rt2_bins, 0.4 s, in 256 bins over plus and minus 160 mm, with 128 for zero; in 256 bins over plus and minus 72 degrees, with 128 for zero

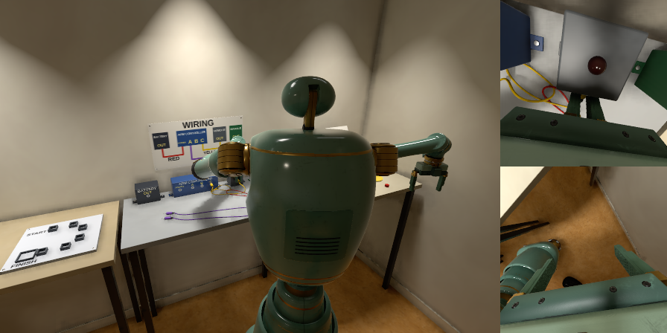R 313 -597 122, 0 0 -100, 0 -100 0, 110. L 560 258 46, 0 1 -100, 41 -91 0, 11. Base. Camera -709 174 646, 93 1 -38, 1 -100 0

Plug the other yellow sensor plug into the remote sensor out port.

0 128 128 128 128 128 128 0 134 131 128 128 128 128 255 128 128 128
